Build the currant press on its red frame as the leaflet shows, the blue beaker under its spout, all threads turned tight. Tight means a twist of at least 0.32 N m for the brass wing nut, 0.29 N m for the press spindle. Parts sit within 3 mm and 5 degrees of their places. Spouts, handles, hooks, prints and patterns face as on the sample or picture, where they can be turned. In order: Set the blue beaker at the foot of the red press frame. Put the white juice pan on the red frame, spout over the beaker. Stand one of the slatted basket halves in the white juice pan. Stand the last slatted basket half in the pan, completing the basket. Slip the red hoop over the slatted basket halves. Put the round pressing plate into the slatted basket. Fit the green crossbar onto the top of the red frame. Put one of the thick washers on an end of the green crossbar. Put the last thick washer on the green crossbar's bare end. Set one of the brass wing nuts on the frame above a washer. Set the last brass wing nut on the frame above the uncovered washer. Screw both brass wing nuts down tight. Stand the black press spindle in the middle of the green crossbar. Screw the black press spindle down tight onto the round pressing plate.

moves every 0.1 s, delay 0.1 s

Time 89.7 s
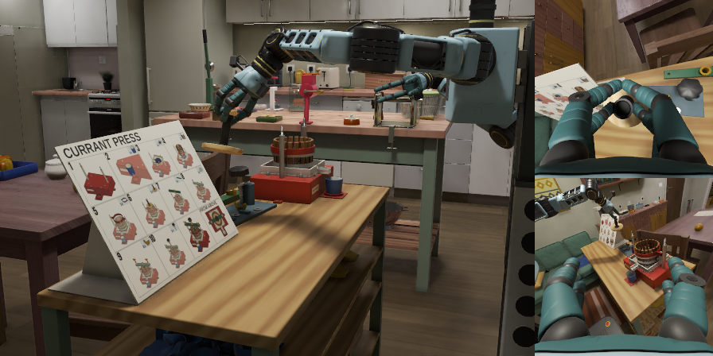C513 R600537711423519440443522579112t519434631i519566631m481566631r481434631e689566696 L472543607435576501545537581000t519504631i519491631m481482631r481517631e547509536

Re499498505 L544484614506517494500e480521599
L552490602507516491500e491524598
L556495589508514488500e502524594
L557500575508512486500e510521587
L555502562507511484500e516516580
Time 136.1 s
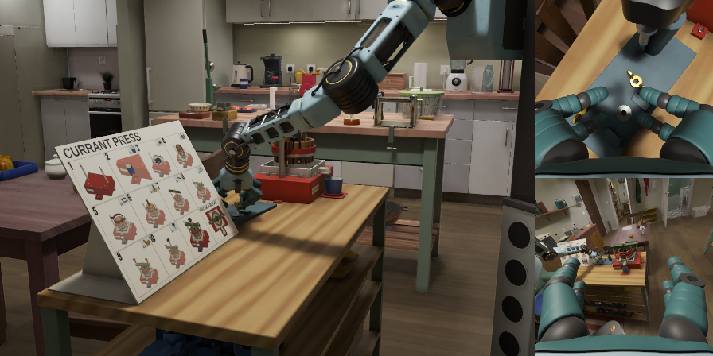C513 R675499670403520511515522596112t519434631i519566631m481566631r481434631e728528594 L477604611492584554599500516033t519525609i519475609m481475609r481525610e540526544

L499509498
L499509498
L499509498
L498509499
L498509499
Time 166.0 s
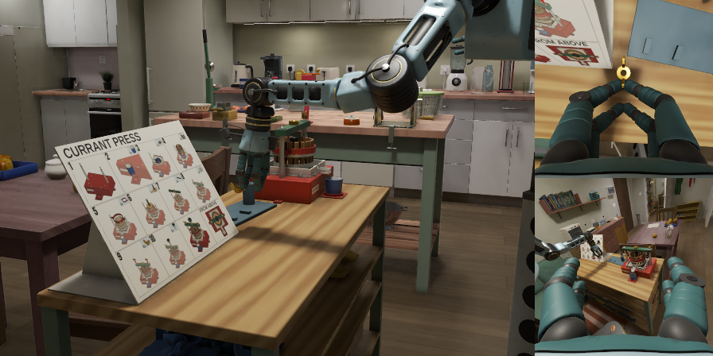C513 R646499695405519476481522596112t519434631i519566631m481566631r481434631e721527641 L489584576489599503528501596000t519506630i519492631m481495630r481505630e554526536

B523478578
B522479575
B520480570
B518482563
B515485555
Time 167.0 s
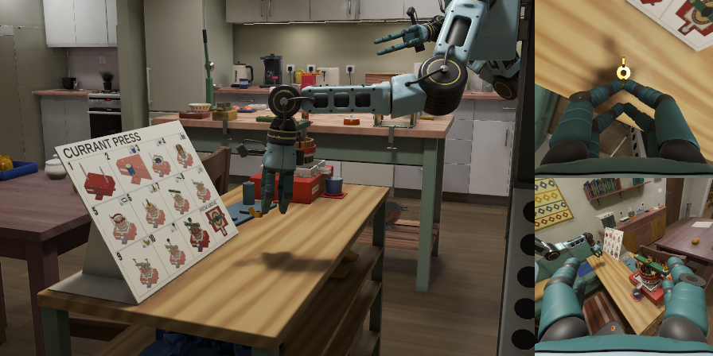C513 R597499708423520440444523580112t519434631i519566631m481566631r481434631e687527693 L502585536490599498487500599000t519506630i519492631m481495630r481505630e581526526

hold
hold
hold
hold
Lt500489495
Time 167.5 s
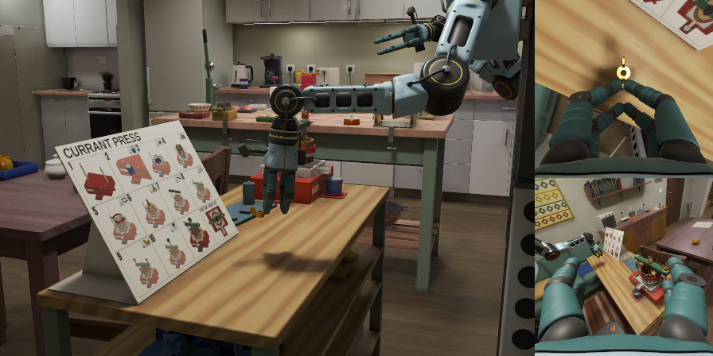C513 R598498708423520440444522580112t519434631i519566631m481566631r481434631e687527694 L502585536490599498487500599000t519506630i519492631m481495630r481505630e582526527

hold
hold
R501499497500500500500 L498497508500501500500
L497491520500503501500
L496482536500506502500
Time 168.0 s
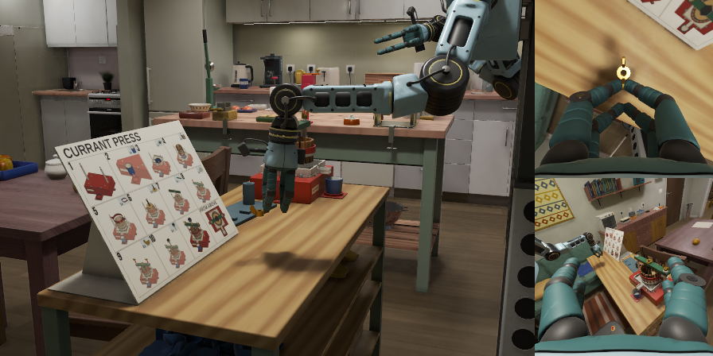C513 R598498708423520440444522580112t519434631i519566631m481566631r481434631e687527694 L502584538490599498487501599000t519506630i519492631m481495630r481505630e582526527

L497476548500508502500
L498471556499511503500
L498468561500514505500
L498467563500517506500
L498467563500519506500
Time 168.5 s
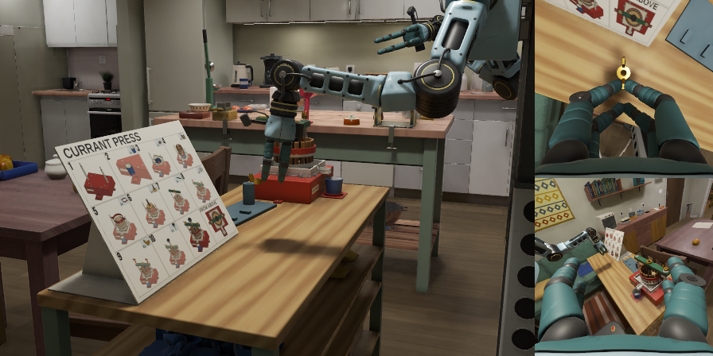C513 R598498708423520440444522580112t519434631i519566631m481566631r481434631e687527693 L501572561484599499503502600000t519506630i519492631m481495630r481505630e580528530

L497469563500522505500e476500524
L496469564500524504500e471498528
L496470564500526502500
L496471565500527501500
L496473566500527499500
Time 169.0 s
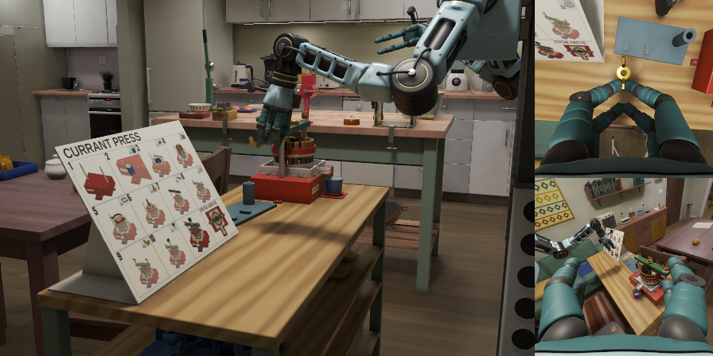C513 R598498708423520440444522580112t519434631i519566631m481566631r481434631e687527693 L500557591478597505537504593000t519506630i519492631m481495630r481505630e571527538

L497475567499526497500
L500477567499524496500
L504481568498522495500
L510487568498519494500
L517493567498516494500
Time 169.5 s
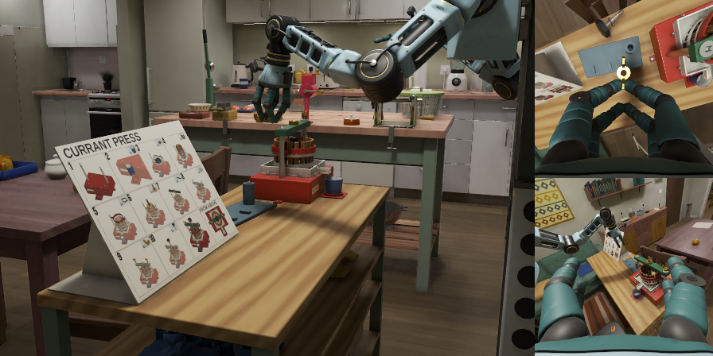C513 R598498708423520440444522580112t519434631i519566631m481566631r481434631e687527693 L500546622486599509569503572000t519506630i519492631m481495630r481505630e557522557

L525503561499513496500
L531512551499511497500
L530518535500508498500
L523518521500505499500
L514513509
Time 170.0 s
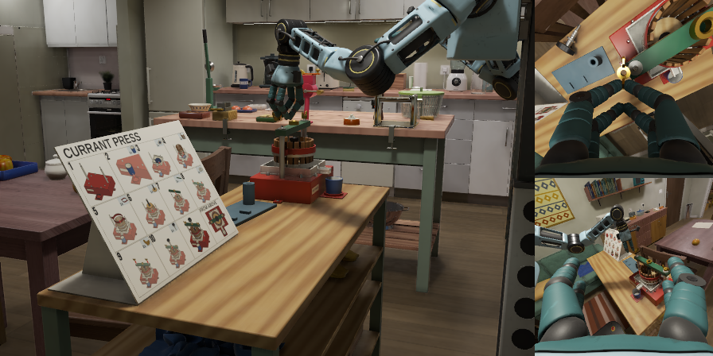C513 R598498708423520440444522580112t519434631i519566631m481566631r481434631e687527693 L511549646493599507581501559000t519506630i519492631m481495630r481505630e555519576

Li500520489
hold
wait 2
L501502498502500500500
L501503498503500501500e499496512
L501505498503500501500
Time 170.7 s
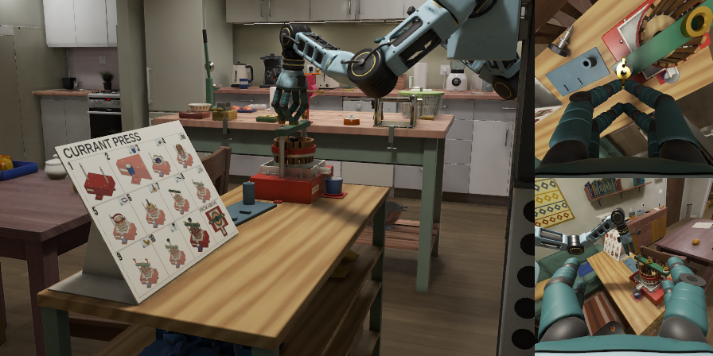C513 R598498708423520440444522580112t519434631i519566631m481566631r481434631e687527693 L513551648493599508582501558000t519506630i519492631m481495630r481505630e557521577

L501506498
L501506498
L501506498
L501505498
L500505498
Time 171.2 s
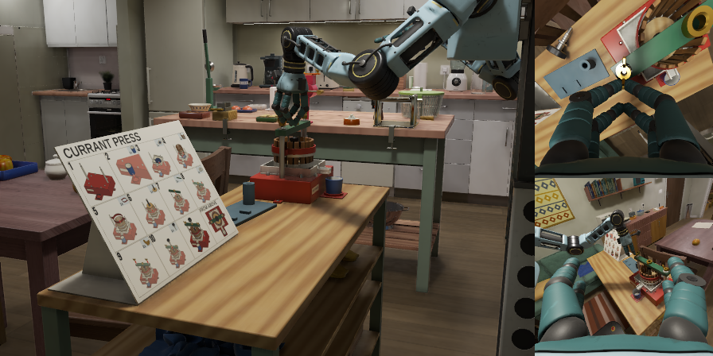C513 R598498708423520440444522580112t519434631i519566631m481566631r481434631e687528693 L514553648492599510582500558000t519506630i519492631m481495630r481505630e557521575

L500505498
R501499496500500500500 L501500497500500500500
hold
hold
L501500498
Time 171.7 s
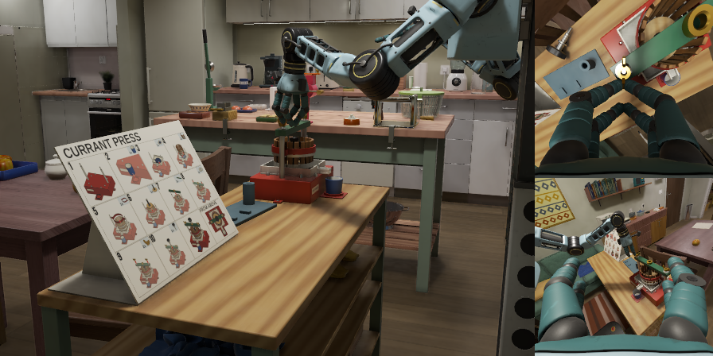C513 R598498708423519440444522580112t519434631i519566631m481566631r481434631e687528693 L514553648492599510582501558000t519507630i519492630m481495630r481505630e557522575

hold
hold
hold
R498500498499500501500 L500500498
R495496497497500503500
R489488496491500506500e493501510
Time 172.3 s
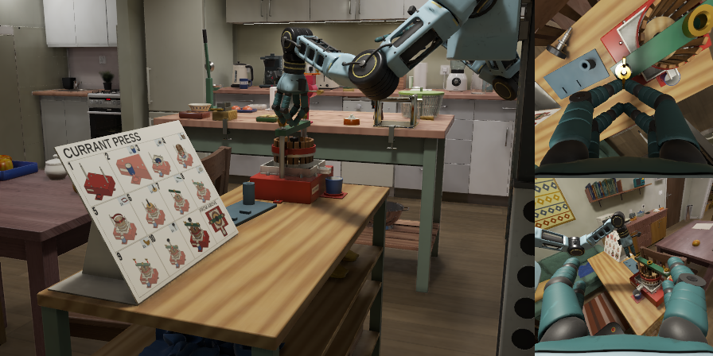C513 R598497708422518439443523579112t519434631i519566631m481566631r481434631e687528693 L514553648492599510582501558000t519507630i519492630m481495630r481505630e557522575

R482479495485500509500e491502512
R476469496477499512500e487503514
R471461500469499515500e483506514
R468455505460499515500e479507515 L501502498
R464453514452499514500e476508515
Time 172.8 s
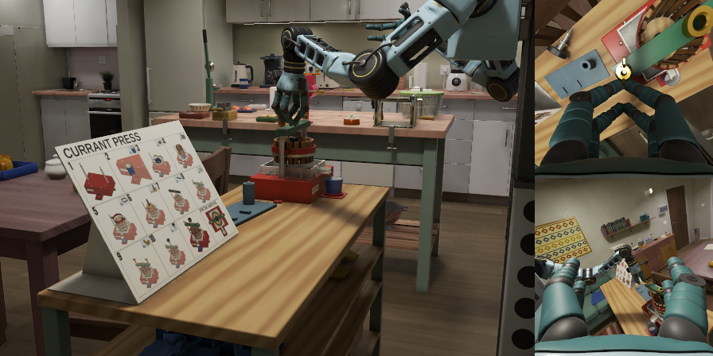C513 R589484707423485438437536569112t519434631i519566631m481566631r481434631e683529696 L514553648492599510582501558000t519507630i519492630m481495630r481505630e557521575

R459456523444497510500e473508515 Li500519490
R451466532438496504500e470508515
R440483538432494497500e468507514
R428506539428492488500e467506514 L501501498501500499500
R416532533425489478500e467504514
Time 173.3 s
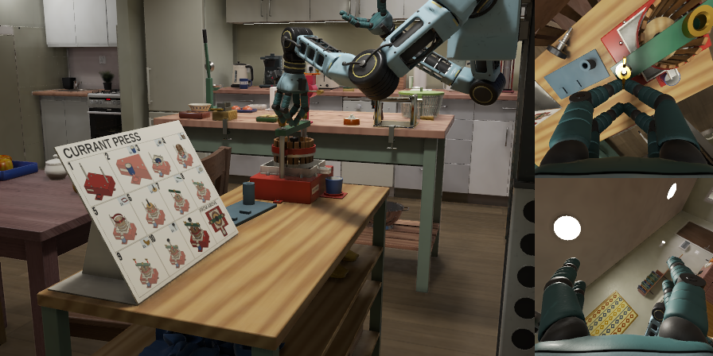C513 R568467722429435473430570513112t519434631i519566631m481566631r481434631e672532703 L514553648492599510582501558000t519507630i519492630m481495630r481505630e557522575

R409558519425487469500e468501515
R408578500426484461500
R412592478429482454500e467494520
R422598459432480449500e463489523
R434598444436481446500e457484527
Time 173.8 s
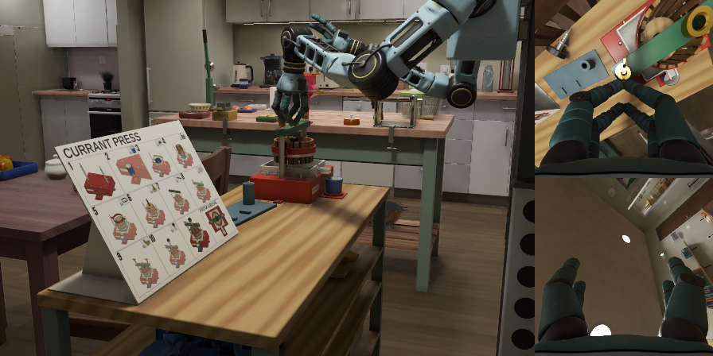C513 R528496726404475512476555420112t519434631i519566631m481566631r481434631e653535706 L514553648492599511582500558000t519507630i519492630m481495630r481505630e557522575

R448592440442485443500e451477530
R463582445449493441500e446470531 L500502498
R477568456459501441500e444463528
R491553469469509442500e445459523
R503536481479514445500e450457517
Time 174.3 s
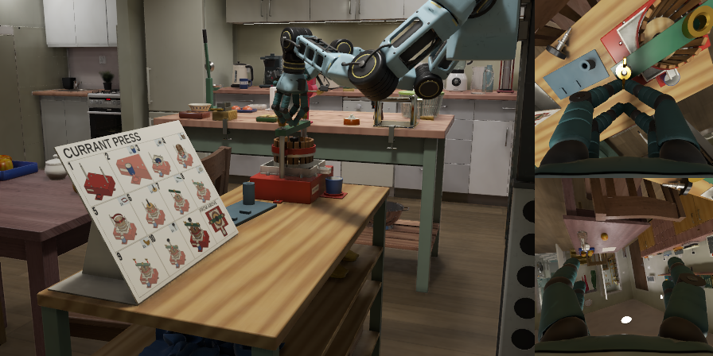C513 R508534704419556486502480402112t519434631i519566631m481566631r481434631e626528712 L513553648492599511582500558000t519507630i519492630m481495630r481505630e557522575

R513520492487518449500e456457513
R520507500494520454500e463458511
R523496506499521459500e470459509
R523488510502521465500e477462508
R521483511504520471500e483466507
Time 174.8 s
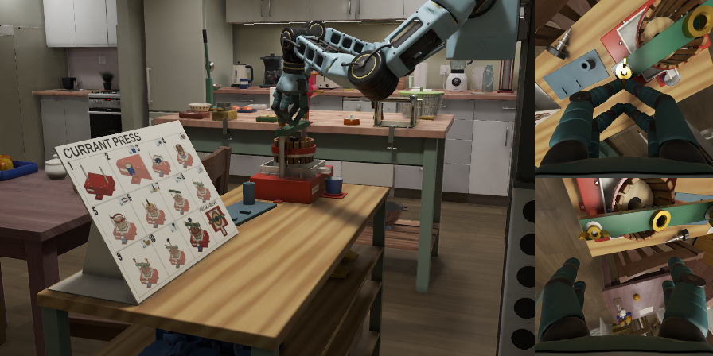C513 R516542703471595491456478413112t519434631i519566631m481566631r481434631e604510714 L513553648492599511582500558000t519507630i519492630m481495630r481505630e557522575

R519483510505517477500e490473508
R515485508504513483500e495480508
R510489505503509489500e500487509
R505493502
hold
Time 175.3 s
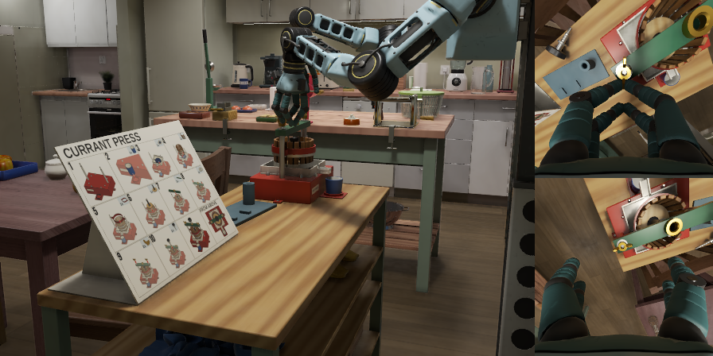C513 R524535708499600499435499424112t519434631i519566631m481566631r481434631e596498713 L513553648492599511582500558000t519507630i519492630m481495630r481505630e557522575

R500500499501500499500
R500501498
hold
Rt500501500i500499500m500499500r500501500 Li500518491m500515492r500485492
R499501497500497500500t500512500i500488500m500488500r500512500 L501501498t500495498i500509497m500508497r500492497
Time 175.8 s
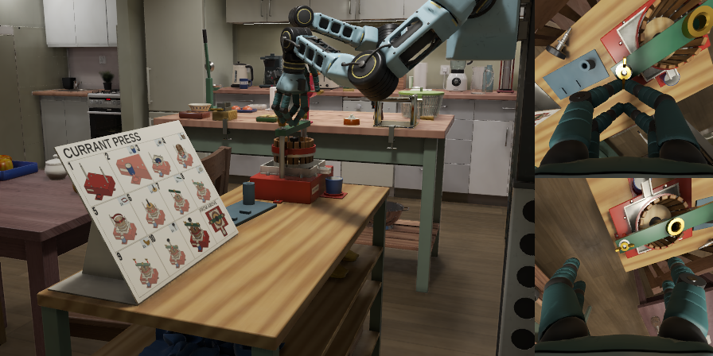C513 R524535708500600500434500425112t519434631i519566631m481566631r481434631e595498713 L513553648492599511582500558000t519507630i519492630m481495630r481505630e557522575

R497502495500493500500 L501500498t500501500i500499500m500499500r500501500
R496505493500484501500t500511500i500489500m500489500r500511500 L501495498500500500500t500503500i500498500m500498500r500502500
R496509491500474502500t500511499i500490499m500490499r500510499 L500487498500501500500t500504500i500496500m500496500r500504500
R498512490501463503500t500511500i500489500m500489500r500511500 L498484499497508499500t500511500i500490499m500490500r500510500
R500512491502456503500t500511500i500489500m500489500r500511500 L495486501494518498500t500510500m500490500r500511500
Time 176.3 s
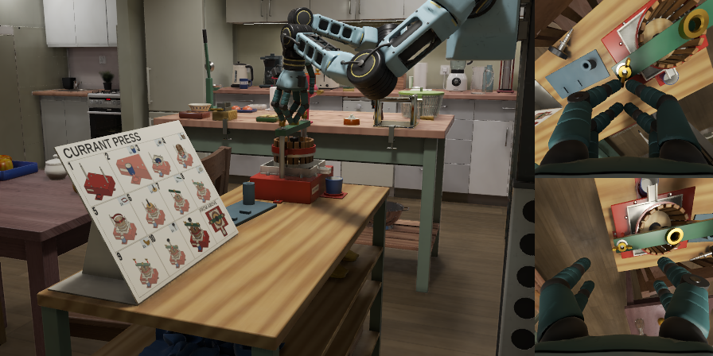C513 R523537706498600500453499412083t519451631i519551631m481551631r481449631e595498712 L513550648492599511582501557006t519510631i519489631m481491630r481509630e557521575

R501512493502452502500t500512500i500488500m500488500r500512500 L492494504492523496500i500494500m500491500
R501512494502451501500t500512500i500489500m500489500r500511500 L490500506492523495500
R501512494502451499500t500512500i500489500m500489500r500511500 L492507505493516495500i500499501m500497501r500502501
R502512494502451498500t500512500i500488500m500488500r500512500 L496512502r500501501
R502512493501453498500t500512500i500488500m500488500r500512500 L500513499499503499500
